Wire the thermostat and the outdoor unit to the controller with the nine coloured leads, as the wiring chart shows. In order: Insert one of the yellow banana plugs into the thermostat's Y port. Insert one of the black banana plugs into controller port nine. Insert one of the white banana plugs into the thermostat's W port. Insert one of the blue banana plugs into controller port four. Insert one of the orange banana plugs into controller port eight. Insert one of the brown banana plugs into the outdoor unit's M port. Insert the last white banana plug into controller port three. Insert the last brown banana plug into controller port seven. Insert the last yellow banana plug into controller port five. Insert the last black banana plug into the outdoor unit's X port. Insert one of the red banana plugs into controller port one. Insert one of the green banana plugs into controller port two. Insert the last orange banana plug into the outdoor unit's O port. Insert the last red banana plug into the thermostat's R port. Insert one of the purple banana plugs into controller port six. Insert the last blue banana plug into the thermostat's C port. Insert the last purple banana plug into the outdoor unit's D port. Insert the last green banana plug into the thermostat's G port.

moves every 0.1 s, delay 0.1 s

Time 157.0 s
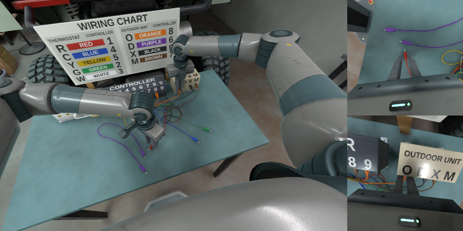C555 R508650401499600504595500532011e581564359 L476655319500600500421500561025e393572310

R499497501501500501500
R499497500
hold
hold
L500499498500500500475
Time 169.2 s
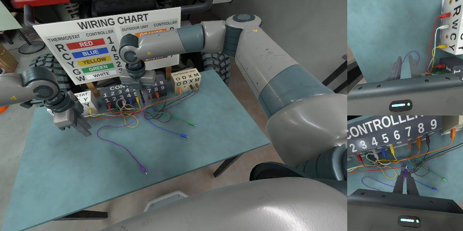C555 R465633366500600501600500505010e550554361 L414636323500600500453500588025e350548271

R493504535502473501500 L556500479500441500500e522506533
R495503523502482501500 L559501483500441499500
R497501514501489500500 L562501488500441499500e530525539
R499500508501494500500 L565502493500440499500e537532543
L568503496500439499500e543532546
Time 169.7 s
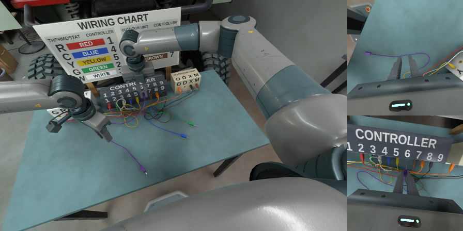C555 R463634375499600503595500530010e547555361 L436636317500600500405500531025e359554284

L570503501500439500500
L572503504500439500500
L573503507500440500500
L573504507500440500500
L570504508500443499500e562520538
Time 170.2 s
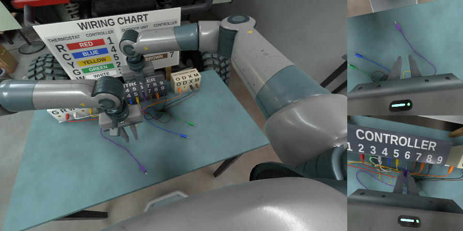C555 R463635376499600503595500531010e547555361 L462638319499600500411499455025e380564303

L564504507501448499500
R500499498500499500500 L553503506501456500500
L539502504501467500500
L527500502500477500500
L516500501500486499500
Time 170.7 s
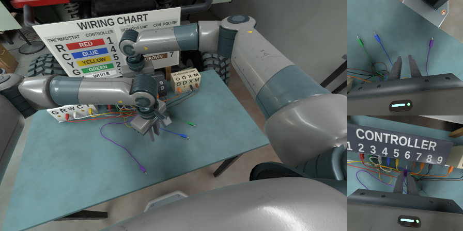C555 R463634376499600503595500532010e547555361 L482639321499600500448500414025e398569312

hold
hold
hold
L501499499
hold
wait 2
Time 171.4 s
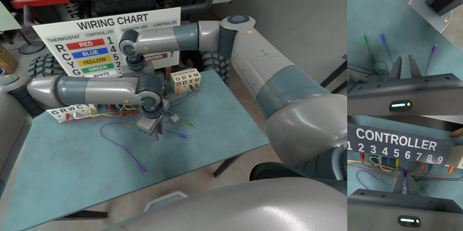C555 R463634376499600503595500532010e547555361 L484639322500600500454500411025e400570313

hold
R499498499 L499500499
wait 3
L500499498
hold
hold
R499505499 L500499499
R499513501
R498526503
R498535505
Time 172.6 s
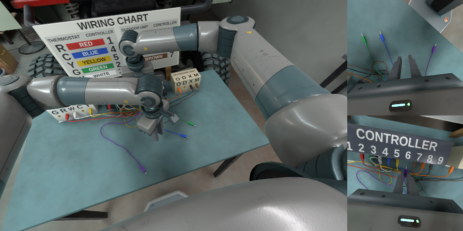C555 R462636376499600503595500532010e546557361 L484640321500600500454500411025e400570313

R498536505
R499530504
R500521502
R500512501
R499506502
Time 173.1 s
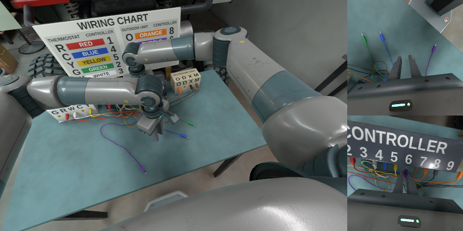C555 R462648378499600503595500532010e544563360 L484640321500600500454500411025e400570313

R498502504
R497500507
R496499509
R495498513502500501500
R494497518503500501500
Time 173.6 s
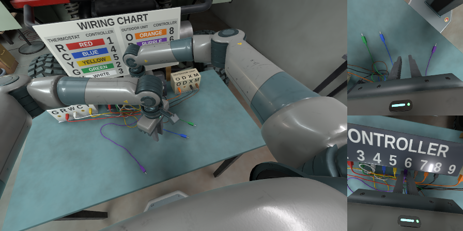C555 R461649380500600502595500532010e542564360 L484640321500600500454500411025e400570313

R493496520505500502500
R493495521506500502500
R493495518
R494495518
R496496513505501502500
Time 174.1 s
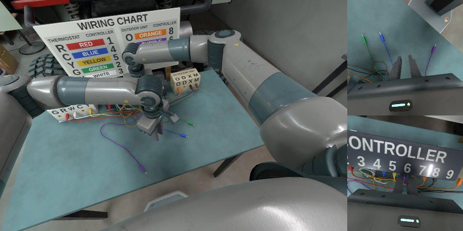C555 R459649384500600503595499532011e539564361 L484639322500600500454500411025e399570314

R498497507503500502500
R499497504502500502500
R499498501501500501500
hold
hold
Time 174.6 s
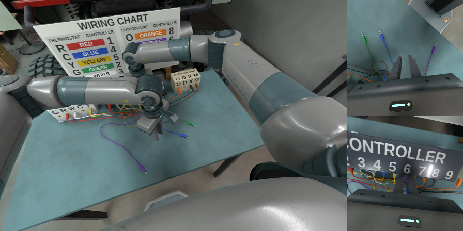C555 R460649384499600504595500532010e541564360 L484640322500600500454500411025e399570313

hold
hold
R499498500
R500498499500500501511
hold
R500497498499500500500
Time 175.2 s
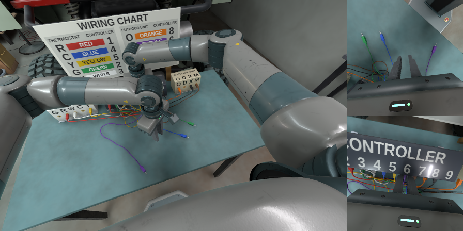C555 R460649383499600503595500532021e541564360 L484640321500600500454500411025e400570313

R501493496
R503487493 L501499499
R506474488499501500500 L506499501501499500500
R512465485498503499500 L515500504501498500500
R526463487497510499500 L532501509500495500500
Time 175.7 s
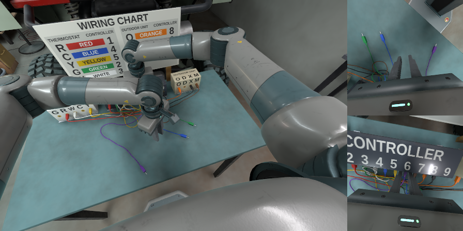C555 R462643381499600502595500531021e544561360 L485640322500600500454500411025e401570313

R541469492497518499503 L547502514500493500500
R558481501498528500500 L559503519500492500500
R570490507499535500500 L563503520500491500500
R577496511499539500500e570496496 L555502517500492500500
R580498512499541500500e569497493 L542501513501494500500
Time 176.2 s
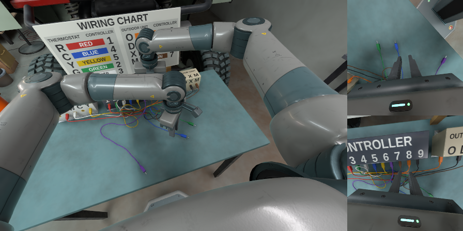C555 R481636381499600500600501498024e563556361 L504641328500600499463499407025e421572319

R580498512500541500500e570497489 L526500508501496500500
R578499512500540499500e567498486 L515500504
R571499511500537499500e559498485
R562499510499532499500
R548499507500525500500
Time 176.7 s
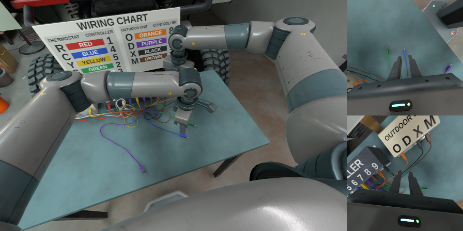C555 R510636386500600500586500449024e588555356 L511641331500600500467500406025e427572320

R534499505500518500500
R521499503500511500500
R512498501500507499500
R506498500
hold
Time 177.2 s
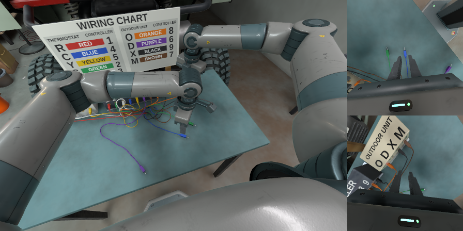C555 R519636388500600500576500435024e596554353 L511641331500600500467500406025e427572320

hold
R500499499500500500500
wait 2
L499506499
L498515499e499507498
L497530499e499515496
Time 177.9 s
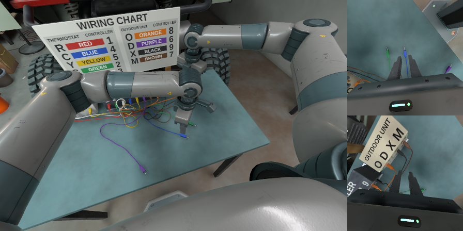C555 R520636388500600500576500435024e596554353 L511642331500600500466500406025e427573320

L497541499
L497542499
L498535499
L499522499
hold
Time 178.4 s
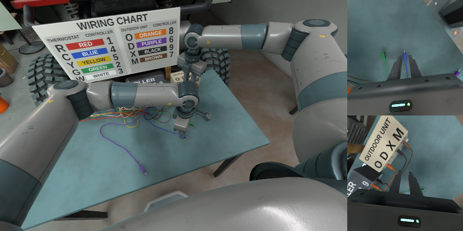C555 R520636388500600500576500435024e596555353 L511656331500600500467500406025e427581318

hold
hold
hold
L499499499500500500475
hold
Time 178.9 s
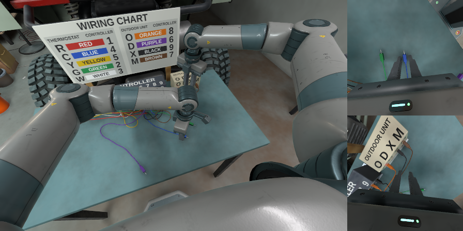C555 R520636388500600500576500435024e596555353 L511658331500600500467500406011e427581318

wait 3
L500499499
hold
hold
L500493499500502500500
L499484499500504500500
L498468499500509500500
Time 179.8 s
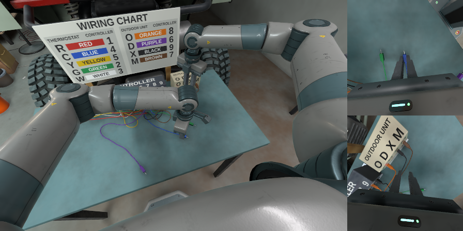C555 R520636388500600500576500435024e596555353 L511656331500600500465500406011e428581318

L495455498500516500500
L484448496500527500500
L470448493500539500500
L453461490500549500500
R499499497 L440475488500555500500
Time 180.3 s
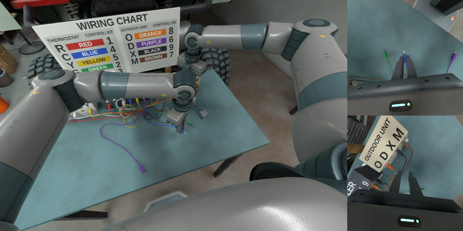C555 R519636388500600500576500435024e596555353 L504639330500600501434500425011e419568319

R497499492500503500500 L433488487499558500500
R495499484500508500500 L429494486499560500500
R491499468500516500500 L429497486499561500500e433483475
R487498452500525500500 L429497487500561500500
R482498436500533500500 L429498489500561501500
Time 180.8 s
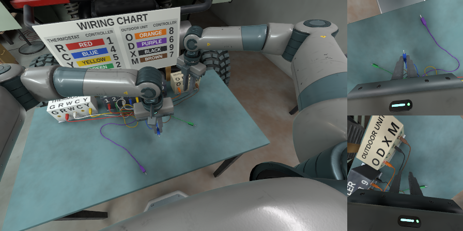C555 R518636381500600500567500426024e597555353 L478636325501600500400501492011e395561312

R479498424500539500500 L428498491500561501500
R476499417500543500500 L429499495500561501500
R475500414500545500500e481509507 L429499499499562501500
R473500415499545500500e471509510 L431499503499561500500
R471500417499543500500 L432499507500561501500
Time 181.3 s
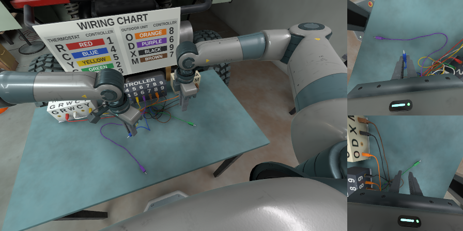C555 R509636352500600501519501402024e593557355 L452636324500600500425500566011e372556298

R467502419499542500500 L433501511500560501500e460486462
R463503421499540500500 L435500515500560501500
R457504424499538500500 L436500519500559501500
R452505427499536500500 L437501522500559501500
R447506430500534500500 L438501525500559501500
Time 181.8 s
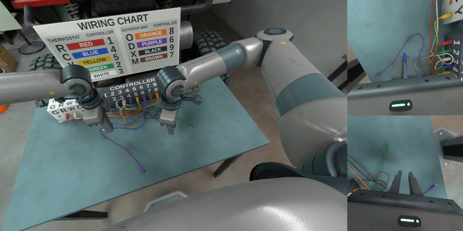C555 R495637323500600500468500405024e570565360 L427637330499600500493500600011e359552284

R444507432500533500500 L439502528501559501500
R444508437500530501500e408528491 L439502530501559501500
R447507442500528501500 L440502531501559501500
R456506451500523501500 L441502532501558502500e493498490
R466504462499518501500 L442502532501558502500e496498494
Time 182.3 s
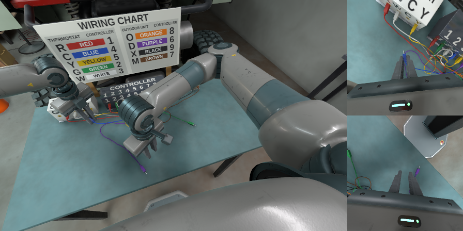C555 R475640299501600500435501424024e536575357 L405638342499600501564499577011e354551276

R477503474500512501500 L447508531502552502500
R486502484500507501500 L457518528502542501500
R493501490500504501500 L469527522501530501500
L481529516
L490524510501509501500
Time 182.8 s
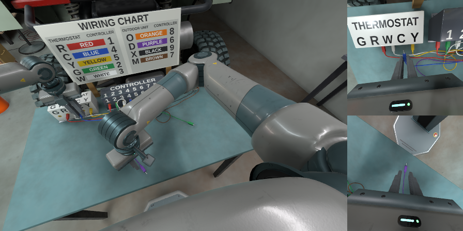C555 R468642292500600500427500432024e526578353 L388645352500600503594499535011e354554276

L497516505
L500509502
hold
hold
hold
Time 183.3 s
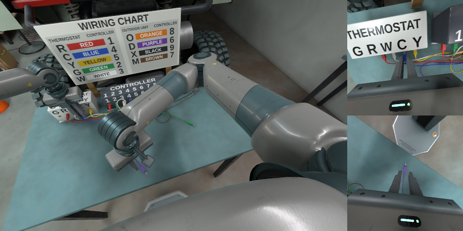C555 R468642292500600500426500432024e526579353 L387650354499600503595500532011e354557277

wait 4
R502500500 L502499500
hold
hold
hold
L501499503
L500499506
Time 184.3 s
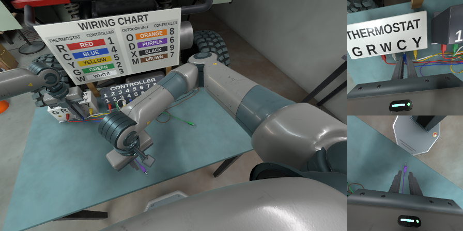C555 R468642292500600500426500432024e526579353 L387650354499600503595500532011e355557277

L498499509
R501499500 L498499510
L498499508
hold
hold
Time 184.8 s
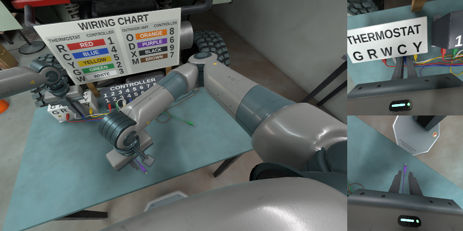C555 R468642293500600500426500432024e526579354 L387650357500600502595500532011e356558279

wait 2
L499497505
L498497509502500501500
L497496513503500501500
R501501500 L496496516505500502500
R501507501 L494495520507500502500
